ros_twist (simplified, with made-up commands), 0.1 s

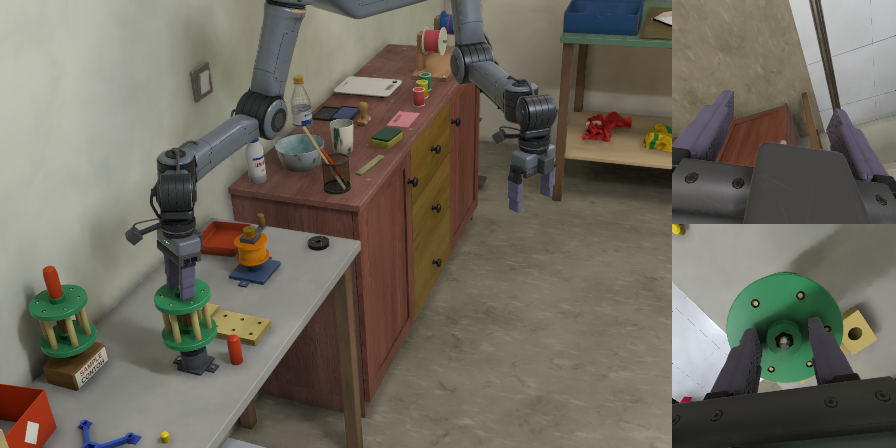R 210 -702 203, -1 -14 -99, -100 -1 1, 47. L 459 61 215, 0 0 -100, 0 -100 0, 94. Base. Camera 1514 -1219 1092, -71 50 -49, 60 79 -7

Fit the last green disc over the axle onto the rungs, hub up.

right_twist: {linear: {x: 0.031, y: 0.048, z: 0.091}, angular: {x: -0.26, y: 0.14, z: -0.35}}
right_gripper: {position: 0.047}
left_twist: {linear: {x: 0.000, y: 0.000, z: 0.000}, angular: {x: 0.00, y: 0.00, z: 0.00}}
left_gripper: {position: 0.094}
cmd_vel: {linear: {x: 0.000, y: 0.000}, angular: {z: 0.00}}
